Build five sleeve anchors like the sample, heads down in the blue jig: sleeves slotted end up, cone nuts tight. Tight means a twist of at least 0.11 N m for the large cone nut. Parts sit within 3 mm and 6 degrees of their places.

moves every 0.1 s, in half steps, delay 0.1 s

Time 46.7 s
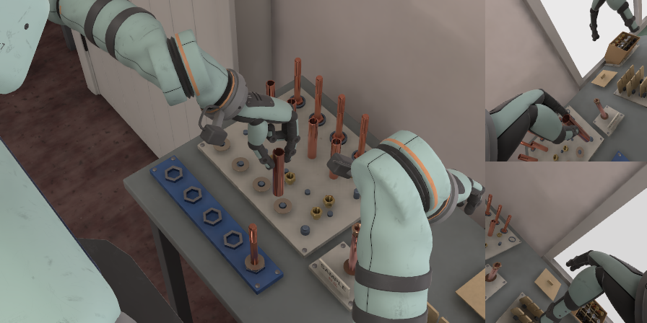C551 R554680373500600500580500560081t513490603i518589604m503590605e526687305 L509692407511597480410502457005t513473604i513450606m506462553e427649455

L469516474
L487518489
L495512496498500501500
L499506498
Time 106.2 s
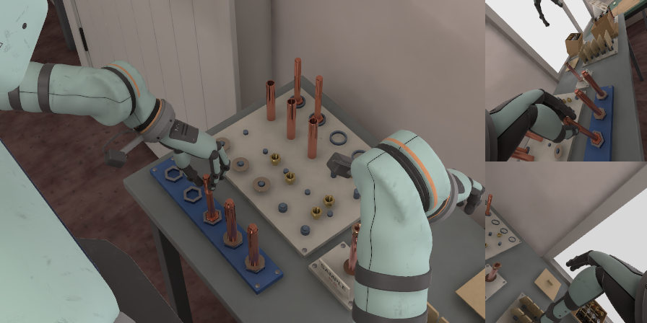C551 R554680373500600500580500560081t513490603i518589604m503590605e526686305 L484722424511599493401512508009t512473605i521453606m505451605e384673434

L500466496t500505500i499491500
L500476496t500501500m501497500
L499486498i499499500
hold
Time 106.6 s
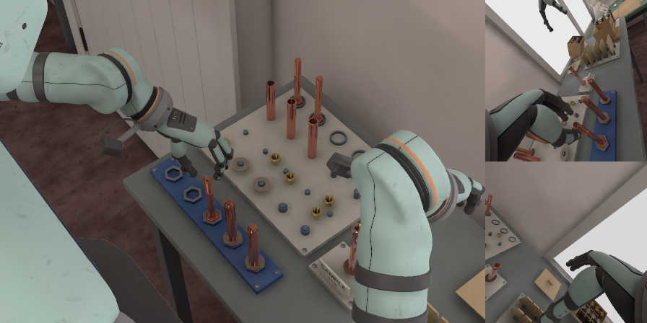C551 R554680373500600500580500560081t513490603i518589604m503590605e526686305 L484716424511599493401512508024t512479605i521442606m505442605e383671435

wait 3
Lt500501500i499498501m500501500
Lt500507501i499490502m499507495
Lt500518501i497479501m499518481
Lt500525500i495474499m499520467
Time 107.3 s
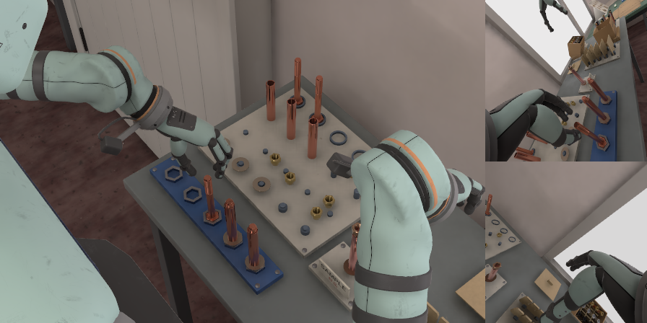C551 R554680373500600500580500560081t513490603i518589604m503590605e526686305 L484716424511599492401512508028t512482605i520437607m505446603e383671436

Lt501524498i495478497m500512466
Lt501517497i498487497m501505477
Li497495498m501501491
Lm500501495
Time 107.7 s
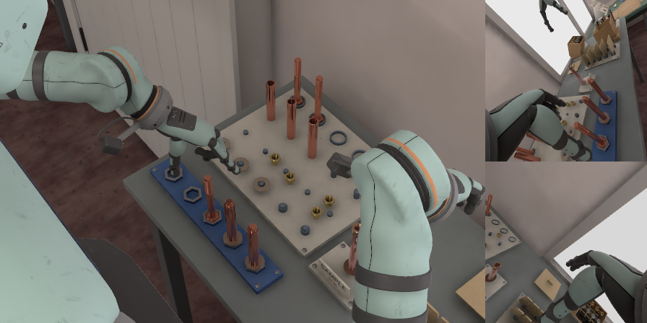C551 R554680373500600500580500560081t513490603i518589604m503590605e526686305 L484716424511599492401512508057t513508604i515413605m505463567e383671436

Lm500500496
Lt500501500
hold
Lt500495501i500502500
L502488499500498500500t500487502i500508501
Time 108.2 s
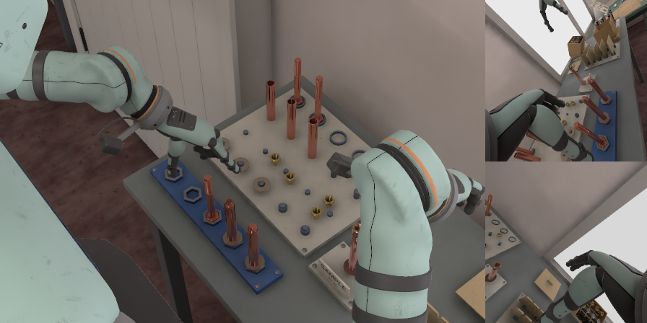C551 R554680373500600500580500560081t513490603i518589604m503590605e526686305 L484716424511599492401512508060t513511603i513413605m505463562e383671436

L505478502498496501500t500488501i500512500
L518476513492490502500t500487500i500509499
L535482526483482503500t500490500
L546498534479476503500t500489500i500506499
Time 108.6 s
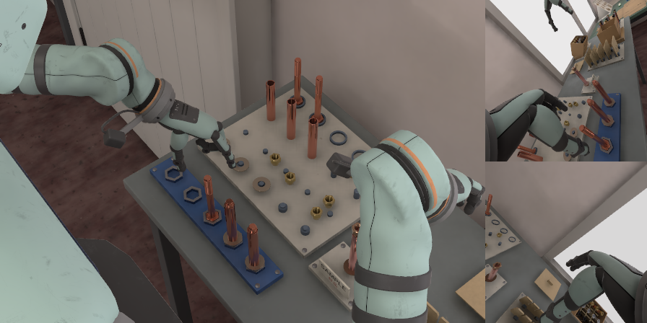C551 R554680373500600500580500560081t513490603i518589604m503590605e526686305 L486713425511599490401511503041t513498605i513426606m505463562e385670437

L549516534478474501500t500494500
L545530532479474500500i500506500
L540540530478474498500t500497500i500505500
L533548525479472496500t500501500i500501500
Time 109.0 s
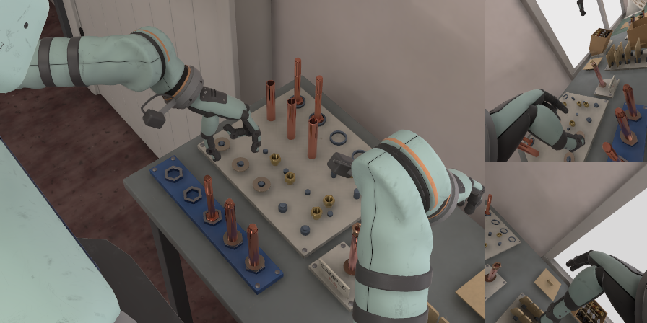C551 R554680373500600500580500560081t513490603i518589604m503590605e526686305 L496716433513596475402508483029t513489605i513432605m505463562e395674438

L526554522479472496500t500496500i500505500m500500499
L520558519479474496500t500498500i500502500m500500501
L514560513481474495500t500497500i500504500m501500500
L508556507485480494500t499500500i500499500m500500501
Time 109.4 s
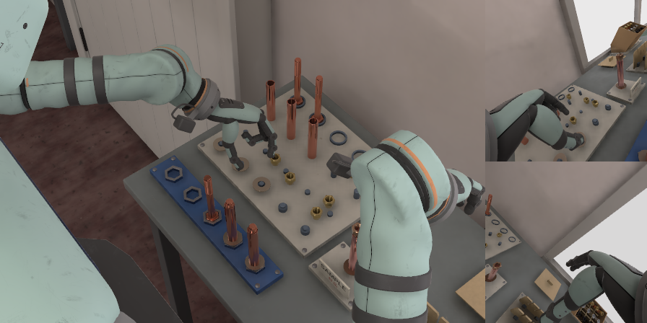C551 R554680373500600500580500560081t513490603i518589604m503590605e526686305 L503728438521590463408506462024t513486605i513436605m505463562e400681433

L504546503492488498500i500499500e512524473
L502530499497494499500e510516481
L498516497
L499506498
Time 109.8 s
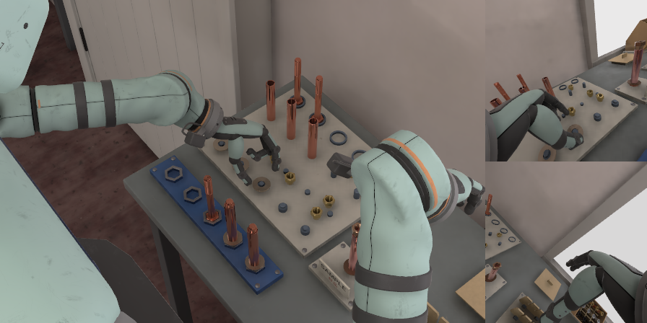C551 R554680373500600500580500560081t513490603i518589604m503590605e526686305 L505738439527586458412505452024t513486605i513435605m505463563e403686428

L499500498
hold
hold
L499508498
L499520498502500499500
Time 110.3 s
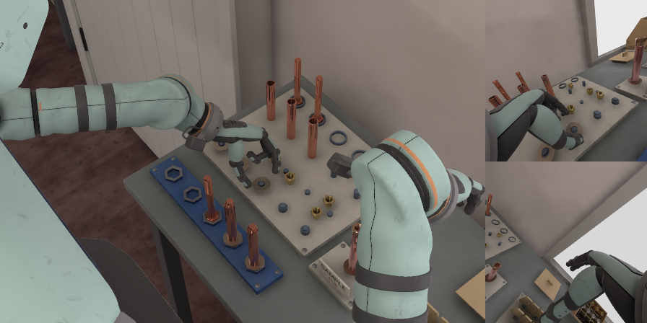C551 R554680373500600500580500560081t513490603i518589604m503590605e526686305 L504740439528587458412505452024t512486605i513435605m505463563e403686427

L499522498
L499516498
L499506498
L498502497t500499500
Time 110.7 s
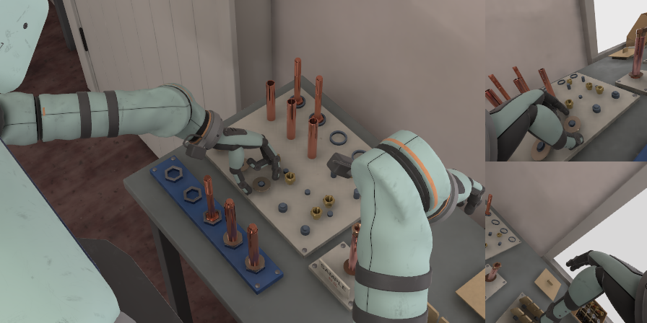C551 R554680373500600500580500560081t513490603i518589604m503590605e526686305 L505744439528587459412506452025t513487605i513435605m505463563e404687426

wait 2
Lt499497500i499502500
Lt499495500i500505500
hold
Lt499495500i500505500
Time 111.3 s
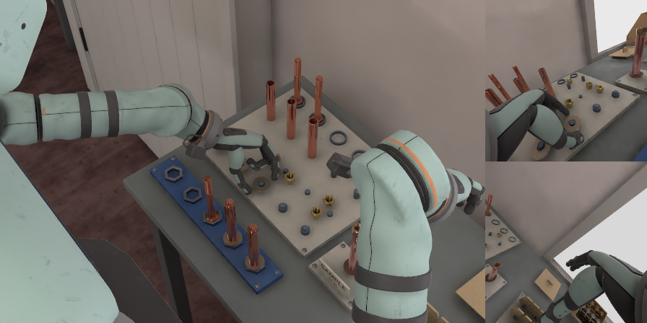C551 R554680373500600500580500560081t513490603i518589604m503590605e526686305 L504744439528587459412505452023t514485605i513437605m505463563e405687426

Lt499495500i500505500
Lt499495500
Lt499494500i500505500
Lt498498500i500501500
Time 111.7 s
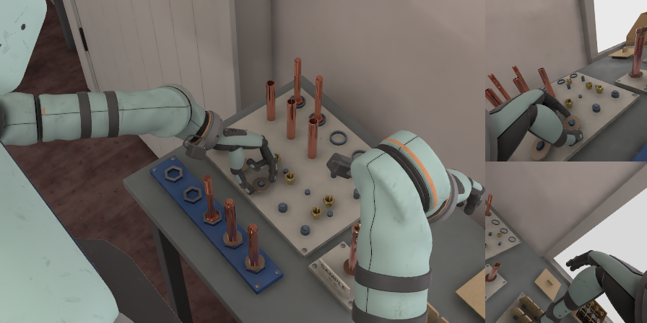C551 R554680373500600500580500560081t513490603i518589604m503590605e527686305 L504744439528587459412505452017t514482605i513442605m505463563e405687426

Lt498495499i500504499m500500498
Lm500500497
Lt498493498i500506499
Lm500500497
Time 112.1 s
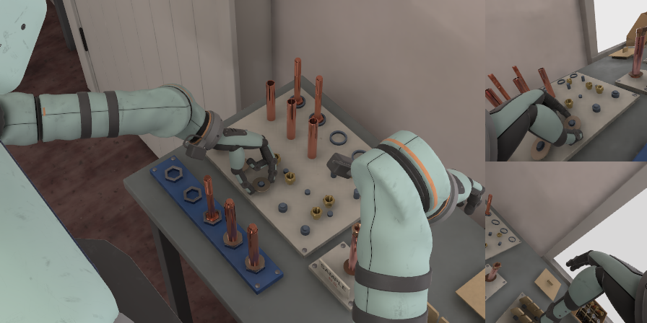C551 R554680373500600500580500560081t513490603i518589604m503590605e527686305 L504744439528587459412505452016t515482605i513444605m505463561e405687426

hold
Lt498494499m500500498
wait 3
L500498500
L500494500
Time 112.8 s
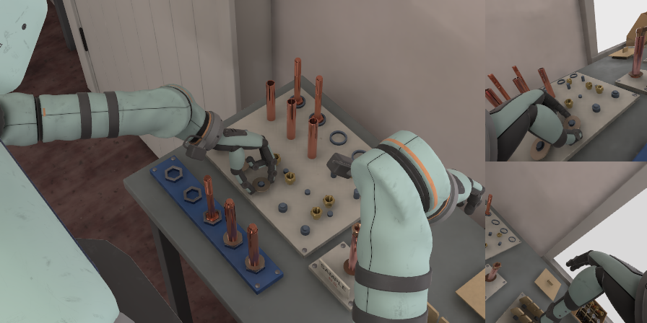C551 R554680373500600500580500560081t513490603i518589604m503590605e526686305 L504744439528587459412505452015t515481605i512444605m505463558e405687426

L500488500
L499472498500502500500
L497452495500506500500
L490430490500514500500
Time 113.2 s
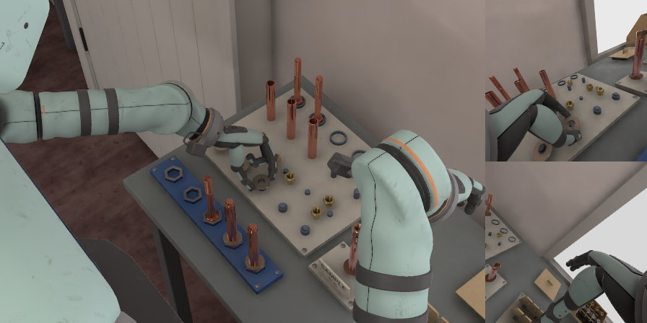C551 R554680373500600500580500560081t513490603i518589604m503590605e526686305 L505742439527587459412505453015t513481605i512444606m505463558e404686427

L480412484500522500500
L467406475500526500500
L458408466499528498500
L448416456497530499500
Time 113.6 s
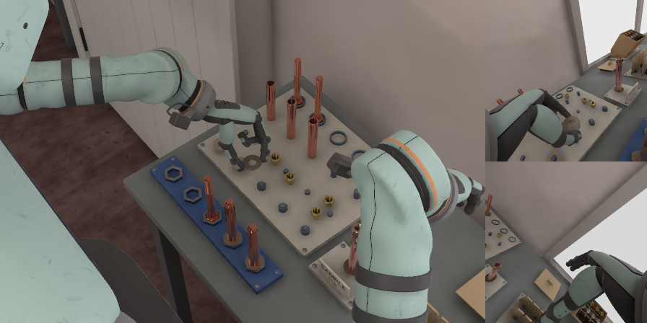C551 R554680373500600500580500560081t513490603i518589604m503590605e526686305 L500725436521587456406506466015t513481605i512444606m505463558e397678435

L441432453498528501500
L446460457498524501500e460472506
L456490463498518501500t501494499i501505499m500500499
L473512476498510501500
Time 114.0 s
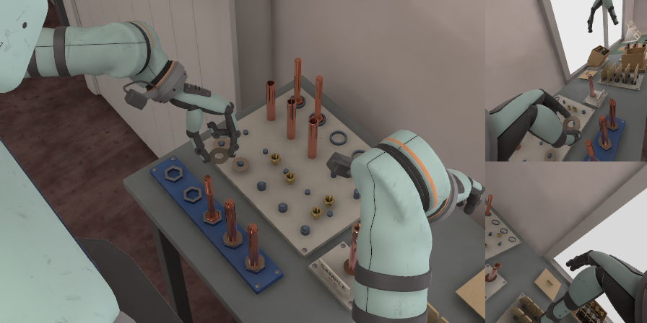C551 R554680373500600500580500560081t513490603i518589604m503590605e526686305 L488711427512587452401505484015t513481605i512444606m505463558e387669439

L489520488
L497516495
L501508497
L499504498
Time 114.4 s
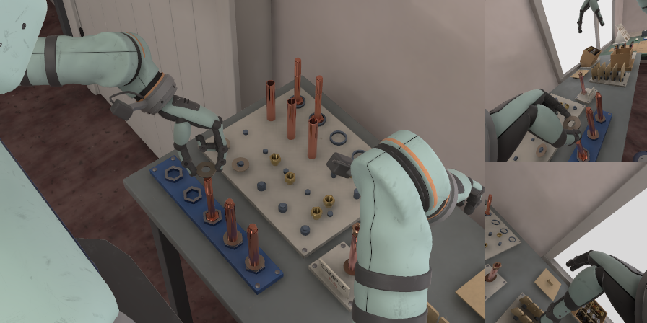C551 R554680373500600500580500560081t513490603i518589604m503590605e526686305 L485715424510587451401505489015t513481605i513444606m505463557e385670437

hold
hold
hold
L501504497
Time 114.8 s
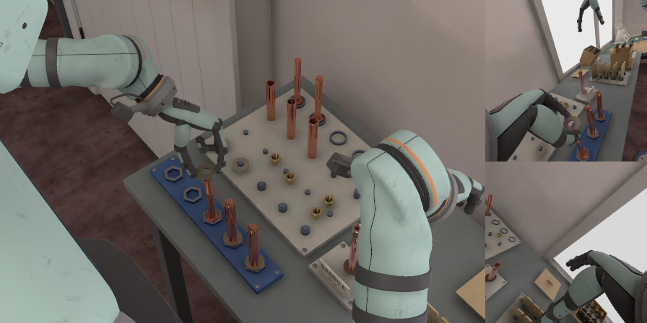C551 R554680373500600500580500560081t513490603i518589604m503590605e526686305 L485716424510587451401505489015t513481605i513444606m505463557e385671437

L501510497
L501510497
L499508498
L498508497
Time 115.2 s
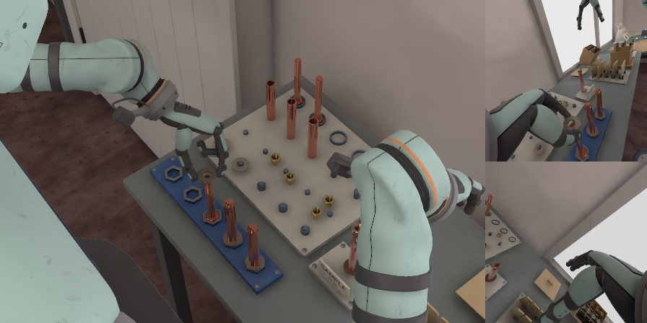C551 R554680373500600500580500560081t513490603i518589604m503590605e526686305 L485718424510587451401505489015t513481605i513444606m505463557e385672436

L498508497
L499512498
L501520497
L501536497
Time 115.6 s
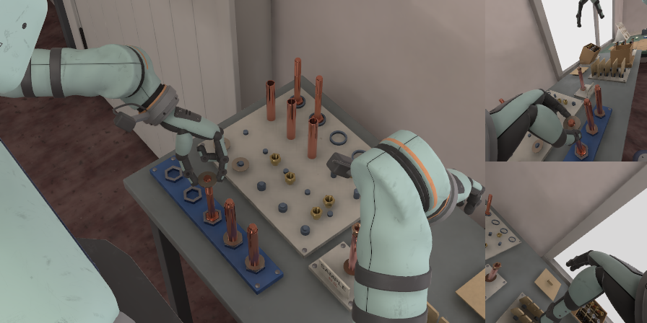C551 R554680373500600500580500560081t513490603i518589604m503590605e526686305 L485721424510587451401505489015t513481605i513444606m505463557e386673435

L498548497
L498552497
L499552498
L499552498
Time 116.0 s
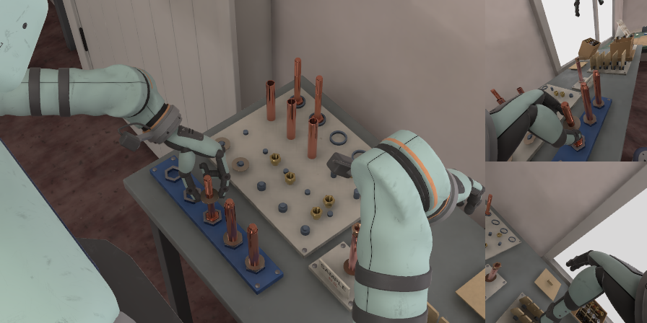C551 R554680373500600500580500560081t513490603i518589604m503590605e526686305 L485732424510586451401505489015t513481605i513444606m505463557e388677432

L499550498
L499538498
L501522497
L499510498
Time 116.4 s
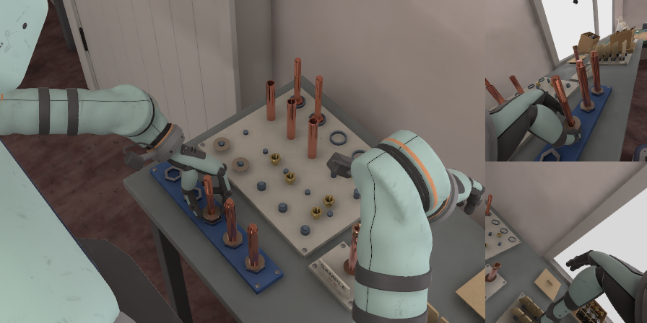C551 R554680373500600500580500560081t513490603i518589604m503590605e526686305 L485742424510586451401505489015t513481605i513444606m505463557e390682428

L499504498
L499502498
hold
hold
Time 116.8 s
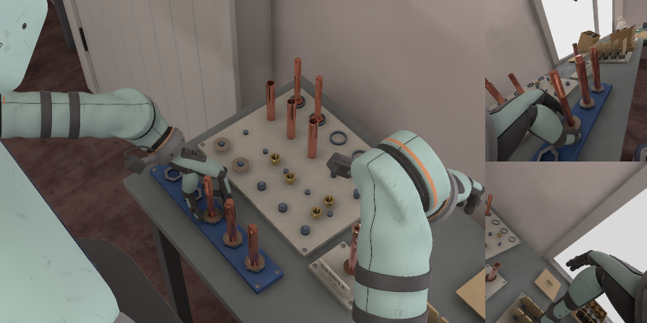C551 R554680373500600500580500560081t513490603i518589604m503590605e526686305 L485744424510587451401505489014t514481605i513444606m505463557e391683427

L499498498t501496499i500504499
Lt500499500i500501500
L500496500t500501500i500499500
L498494501i500499500
L497486504t500502500i500498500
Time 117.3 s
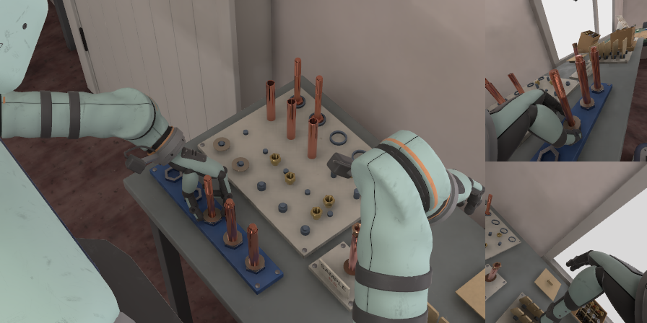C551 R554680373500600500580500560081t513490603i518589604m503590605e526686305 L485744424510587451401505489016t514481605i513443606m505463557e391683427

L498476508t500503500i500498500
L496456521t500506500i500493500m500500501
L494436533t499504500m500500502
L505424541504500500500t499502500m500500504e494466533
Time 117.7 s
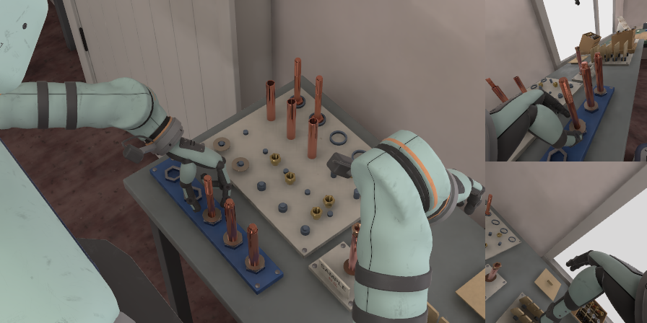C551 R554680373500600500580500560081t513490603i518589604m503590605e526686305 L484739427510587451401505489020t514484605i513440606m505463557e390680430

L520420548510498501500m500500504
L543428547512496505500
L563440547515494506500m500500502
L577454544515494506500
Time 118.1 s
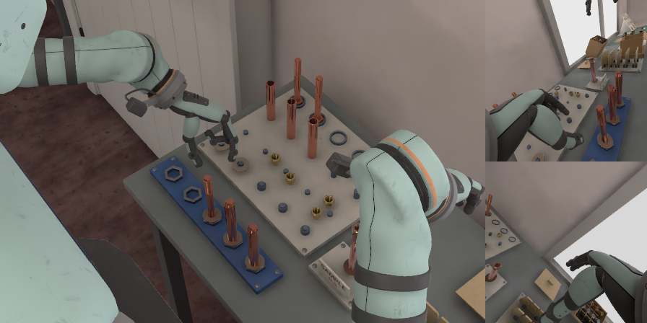C551 R554680373500600500580500560081t513490603i518589604m503590605e526686305 L488723438509590457401504487024t513486605i513435606m505463561e392672439

L584464540514494504500
L590474534515494503500
L592482533516494505500
L590492530516496505500
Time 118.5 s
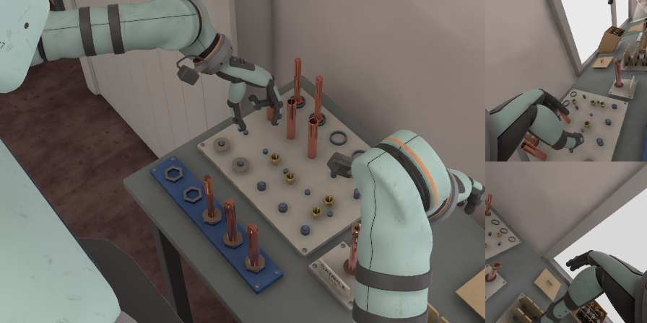C551 R554680373500600500580500560081t513490603i518589604m503590605e526686305 L507716448507594467401502483024t513486605i513435606m505463562e409669445

L585502526514496504500
L564514517511496503500
L537520509
L515518503
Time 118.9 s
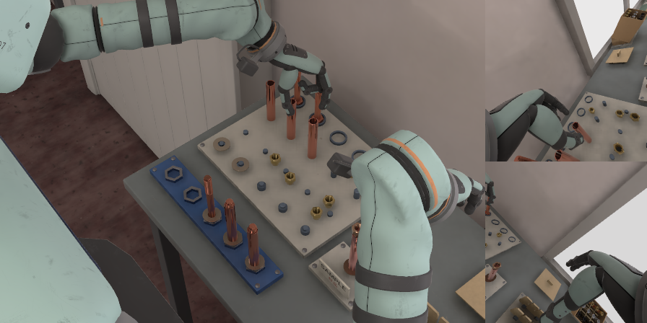C551 R554680373500600500580500560081t513490603i518589604m503590605e526686305 L525716454505597475402500481024t513486605i513435606m505463562e429668444

L503512498
L498506497
hold
hold
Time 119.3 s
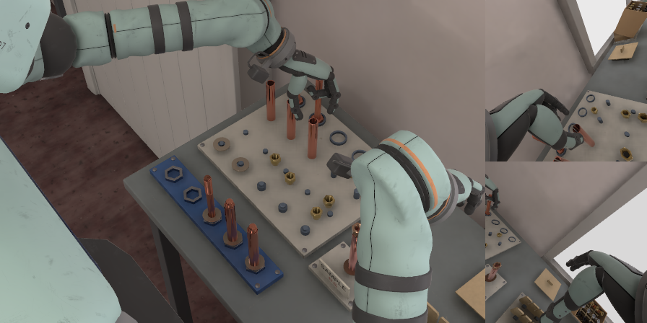C551 R554680373500600500580500560081t513490603i518589604m503590605e526687305 L527720455505597476402500480024t513486605i513435606m505463562e431669443

L499496498
L499498498t500497500i500504500
L499506498i500503500
L499516498t500495499i500506499m500500498
L499528498t500496500i500503500m500500501
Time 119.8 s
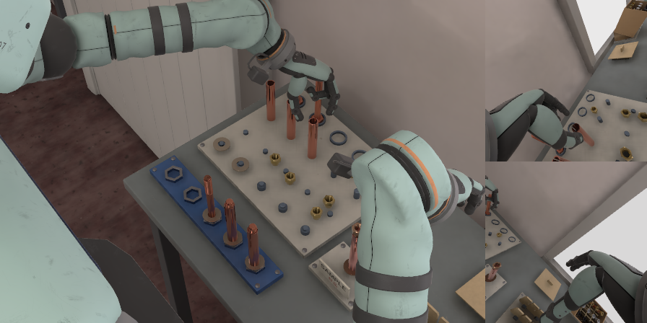C551 R554680373500600500580500560081t513490603i518589604m503590605e526686305 L527721455505597477402500480022t513485605i513437606m505463562e432669443

L497534499t500496499i500505499m500500499
L498528497t500499500i500501500m500500501
L498516497
L497506499
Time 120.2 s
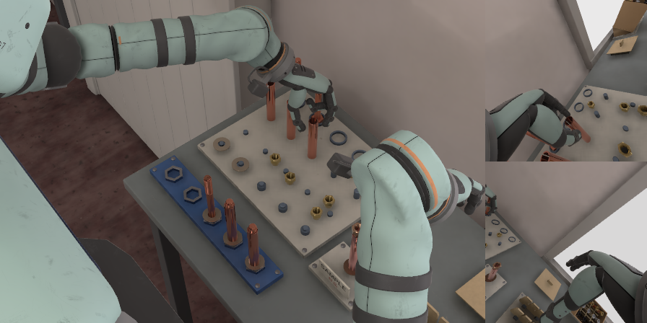C551 R554680373500600500580500560081t513490603i518589604m503590605e526686305 L527728455505597476402500480015t513480604i513442605m505464562e433672440

L499498498i500499500
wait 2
Lt500496500i500504500
hold
Li500504500
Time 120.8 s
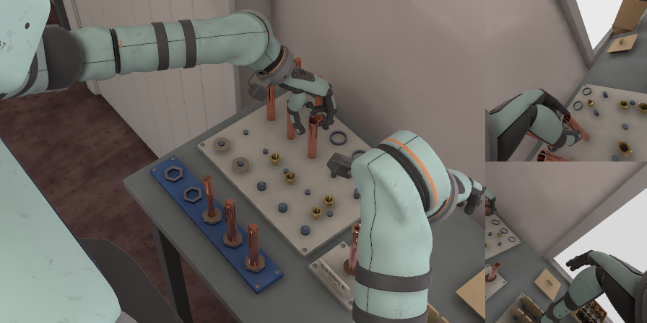C551 R554680373500600500580500560081t513490603i518589604m503590605e526686305 L527729455505597477402500480016t513481604i513441605m505464562e433672440

Lt500496500i500505500
hold
Lt499497500i500505500
Lt499497500i500505500
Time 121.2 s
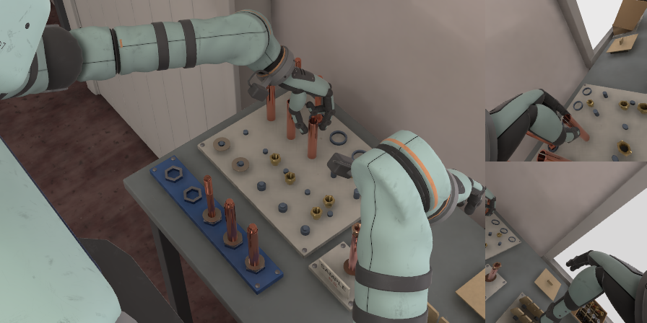C551 R554680373500600500580500560081t513490603i518589604m503590605e526686305 L527729455505597477402500480008t513476604i513446605m505464562e433672440

Lt499497500i500505500
Lt500499500i500502500
Lt501495499i501505498m500500499
Lt501492498i501507497m500500497
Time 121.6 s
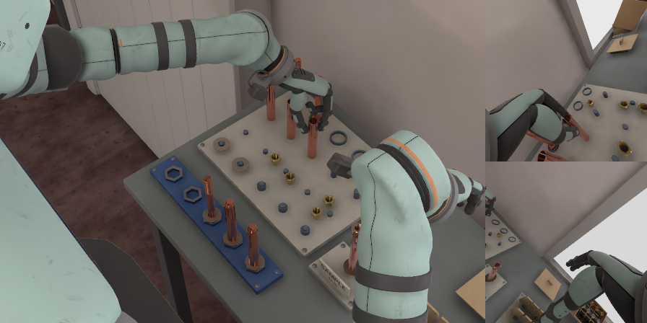C551 R554680373500600500580500560081t513490603i518589604m503590605e526686305 L527729455505597477402500480006t512475605i513449606m505464562e433672440

hold
Lt501491498i501508498m500500497
Lm500500497
hold
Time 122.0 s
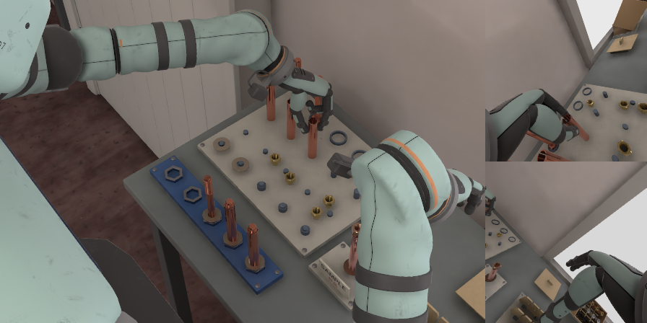C551 R554680373500600500580500560081t513490603i518589604m503590605e526686305 L527729455505597477402500480005t512474604i513450605m505463559e433672440

Lm500500497
hold
L499490498
L499478498m500500498
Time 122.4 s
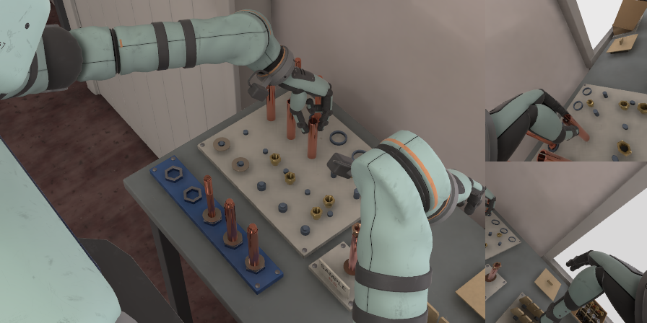C551 R554680373500600500580500560081t513490603i518589604m503590605e526686305 L527729455505597477402500480004t513474605i513450606m505463556e433672440

L498456497500498500500
L492430493500496500500
L480412484500494500500m500499498
L465406474500490500500
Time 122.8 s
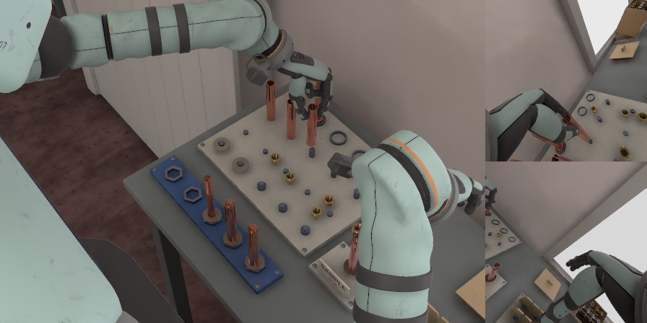C551 R554680373500600500580500560081t513490603i518589604m503590605e526686305 L526718454506597477402500478004t513474605i513450606m506463554e430669443

L451412461498486501500e441480522
L437424453498486501500
L429434446500488500500
L423446440500488500500
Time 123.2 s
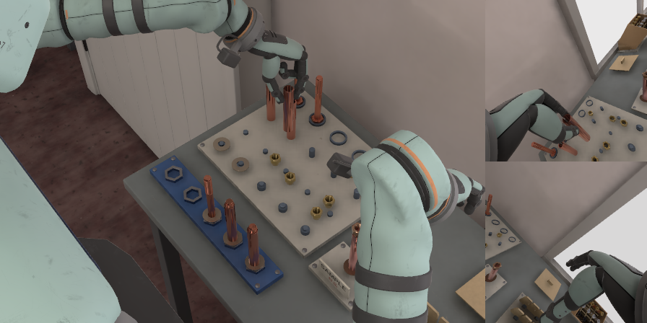C551 R554680373500600500580500560081t513490603i518589604m503590605e526686305 L514700446508597478405501468005t513474605i513450606m506462553e417665448

L419458438498486501500
L415470435498486501500
L417482439498490501500
L425494444498492501500e438498484
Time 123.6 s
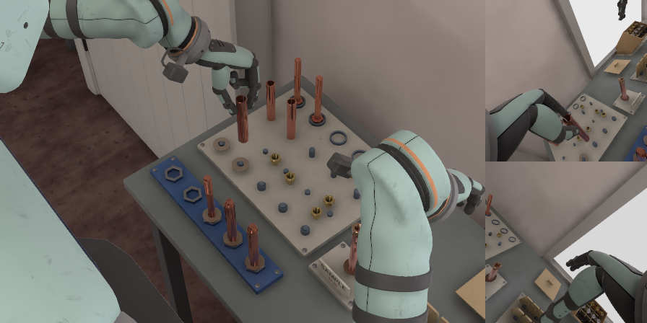C551 R554680373500600500580500560081t513490603i518589604m503590605e526686305 L496692433511597479409501459005t513474605i513450606m506462553e400660449

L443506456498494501500
L470516475
L490516490
L498512497
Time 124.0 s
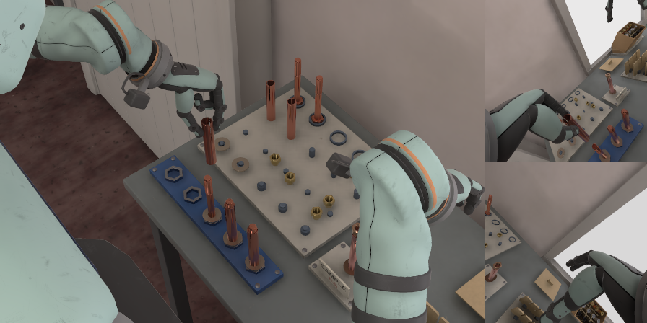C551 R554680373500600500580500560081t513490603i518589604m503590605e526686305 L486694425511597479410501456005t513474605i513450606m506462553e390661446

L499506498
L498502497
Lt502491497
hold
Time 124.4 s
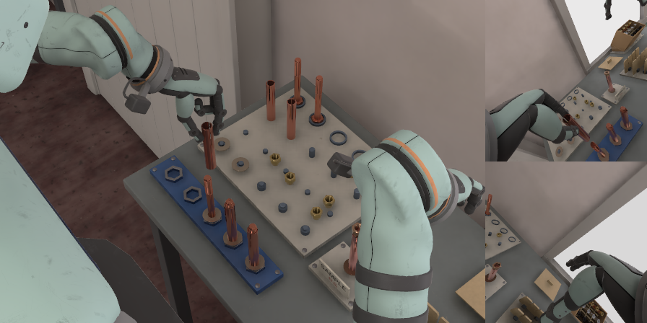C551 R554680373500600500580500560081t513490603i518589604m503590605e526686305 L486696425511597479410500456005t513474605i513450606m506462553e389662445

hold
hold
L493502492
L489508488
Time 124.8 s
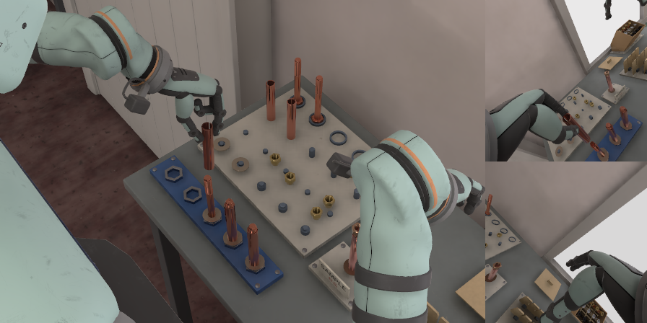C551 R554680373500600500580500560081t513490603i518589604m503590605e526686305 L486696425511597479410500456005t513473604i513450606m506462553e389662445

L492512491
L497514495
L498512497
L499508498
